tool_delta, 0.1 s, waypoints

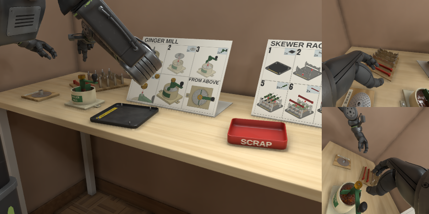R -315 197 1208, -22 91 35, -38 -40 83, 40, tips 13 13 105, 20 66 105, 5 66 105, -9 34 55, -18 33 50. L -502 226 1377, 66 74 -10, -14 0 -99, 33, tips 12 -16 104, 20 -62 106, 5 -62 105, -8 -34 56, -17 -33 50. Base. Camera 417, -1 33 94, 100 3 0

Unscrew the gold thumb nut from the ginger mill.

R507511506504497493501t500500500i500500500m500500500r500500500l501500500 L500501499501500499501t500500500i500500500m500500500r500500499l499500500 B500500500
